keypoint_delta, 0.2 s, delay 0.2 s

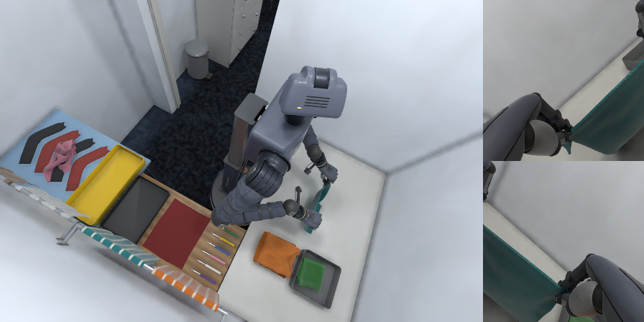R 496 1084 137, 34 93 -9, 89 -36 -27, 0, tips 15 42 124, 22 51 126, 6 50 125, -12 47 122, -27 49 109. L 597 1081 334, 25 95 -20, -75 32 57, 0, tips 15 -43 124, 23 -53 126, 5 -42 123, -13 -47 122, -28 -49 109. Base. Camera 2085, 11 92 38, 99 -12 0

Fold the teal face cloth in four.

R500446500502500498502499499t506544471i495472485m499487493r500500500l500500500 L497448503510498496510497497t507457472i495530484m501507495r500500500l500499500 B500500500
